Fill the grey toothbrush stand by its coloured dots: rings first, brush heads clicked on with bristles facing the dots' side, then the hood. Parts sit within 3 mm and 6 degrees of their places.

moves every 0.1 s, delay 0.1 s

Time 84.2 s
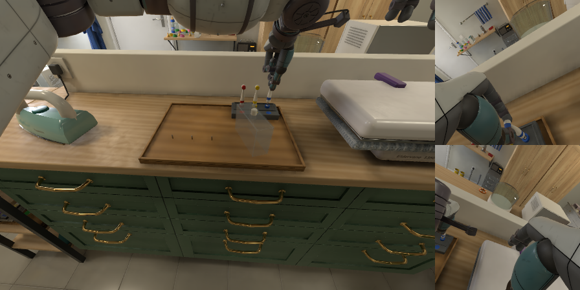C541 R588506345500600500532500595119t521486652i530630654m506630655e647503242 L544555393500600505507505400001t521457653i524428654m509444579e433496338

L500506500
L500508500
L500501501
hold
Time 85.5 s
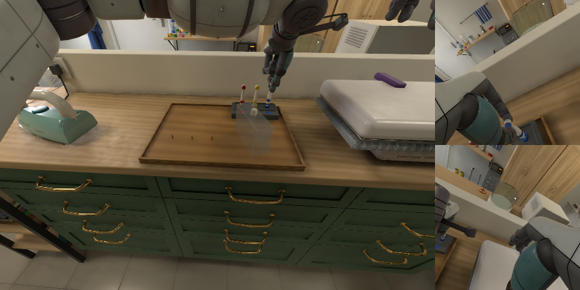C541 R588506345500600500532500595119t521486652i530630654m506630655e647503242 L545557393500600505507505400000t522457653i526428655m509444579e433498338

L500507500
L500506500
hold
hold
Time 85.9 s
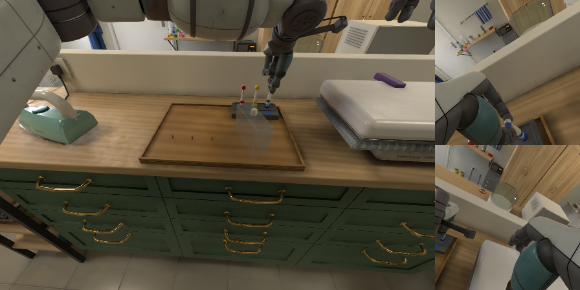C541 R588506345500600500532500595119t521486652i530630654m506630655e647503242 L545558393500600505507505400000t522457653i526428655m509444579e433498338

L499503501499496500500
L498501501499493500500t503484495i501516494
Lt501494498i500506498
Lt500501500i501500500
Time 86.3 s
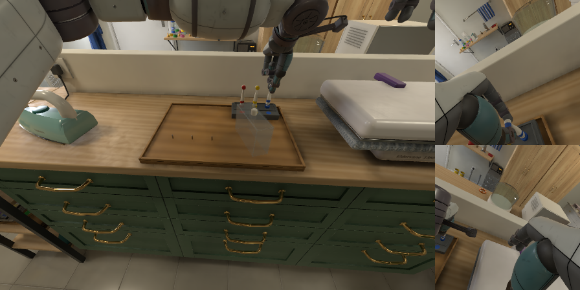C541 R588506345500600500532500595119t521486652i530630654m506630655e647503242 L544558393500600505510505401000t522457653i526428655m509444579e434498338

Li501499500
L500501500
L500501500t500501500i500499500
Lt500503500i500498500
Lt501504500i500496500
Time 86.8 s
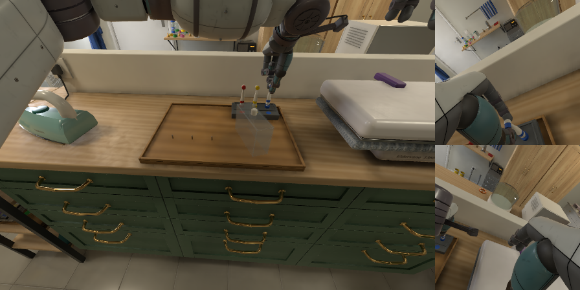C541 R588506345500600500532500595119t521486652i530630654m506630655e647503242 L544558393500600505513505401004t522459653i525426655m509444579e435498338

hold
Lt500501500i499497500m500501505
Lt499501500m500502508
L500499500500505500500t499505500i498495500m500502509
